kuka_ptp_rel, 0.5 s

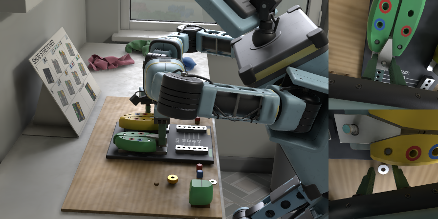R joints 120 39 -92 114 87 -88 -30, 462 -148 22, 0 0 -100, 97 26 0, 38. L joints 137 27 -102 115 -80 79 86, 427 77 66, -2 0 -100, 0 -100 0, 25. Torso joints 323. Base. Camera 379 1466 757, 3 -92 -39, -100 -5 3

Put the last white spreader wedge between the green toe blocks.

R: PTP_REL {A1 -0.02, A2 -0.05, A3 -0.01, A4 -0.11, A5 0.01, A6 0.01, A7 -0.07}
L: PTP_REL {A1 -0.83, A2 -0.08, A3 -0.53, A4 -0.03, A5 -1.03, A6 -0.56, A7 0.13}
L: GRIP(0.4)
